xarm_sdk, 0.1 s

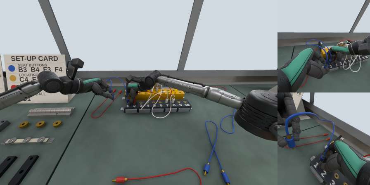R 636 35 63, -12 34 -93, 91 40 3, 15, tips 15 26 124, 15 68 125, 6 43 74, -10 40 65, -22 40 58. L 574 108 150, -1 -69 -72, -100 1 0, 4, tips 16 -31 124, 17 -56 126, 7 -45 63, -10 -43 56, -22 -42 51. Base. Camera 190 -4 431, 82 -4 -58, -4 -100 1
right.set_servo_cartesian([635.9, 34.8, 62.7, 178.4, -20.9, 114.5])
right.set_gripper_position(133)
right.move_thumb(14.6, 25.7, 124.3)
right.move_index(15.0, 68.0, 125.4)
right.move_middle(5.9, 43.3, 74.1)
right.move_ring(-10.1, 40.5, 64.6)
right.move_little(-21.7, 40.0, 58.0)
left.set_servo_cartesian([573.6, 108.3, 149.7, 179.9, -43.9, -90.3])
left.set_gripper_position(36)
left.move_thumb(16.4, -31.4, 124.1)
left.move_index(17.3, -55.8, 125.7)
left.move_middle(6.5, -45.3, 62.9)
left.move_ring(-9.7, -43.0, 56.0)
left.move_little(-21.8, -42.0, 50.9)
base.move(0.0, 0.0, 0.0)

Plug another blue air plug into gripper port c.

right.set_servo_cartesian([637.2, 34.9, 67.3, 178.4, -20.9, 114.5])
right.move_thumb(14.5, 25.6, 124.0)
right.move_index(14.3, 67.7, 125.2)
right.move_middle(6.2, 43.5, 73.7)
right.move_ring(-10.1, 40.5, 66.0)
right.move_little(-20.9, 40.0, 58.6)
left.set_servo_cartesian([583.5, 99.9, 151.3, 179.8, -43.9, -90.3])
left.set_gripper_position(0)
left.move_thumb(17.9, -47.3, 119.1)
left.move_index(19.1, -40.6, 119.5)
left.move_middle(6.5, -44.8, 63.0)
left.move_ring(-9.8, -43.1, 55.9)
left.move_little(-21.4, -41.6, 51.0)
